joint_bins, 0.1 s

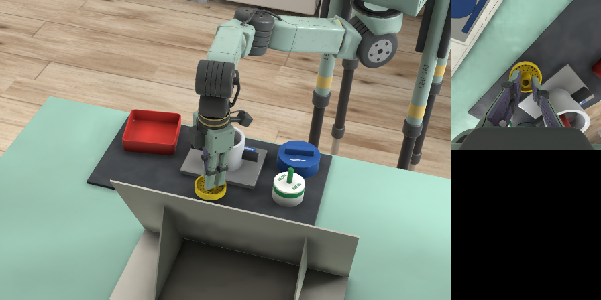R joints 43 105 -82 61 -81 105 -127, 839 -131 69, -1 0 -100, -56 -83 1, 19. Torso joints 554. Camera 1892 395 1114, -70 -33 -64, -46 89 4

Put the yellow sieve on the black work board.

129 126 127 130 127 126 129 0 128
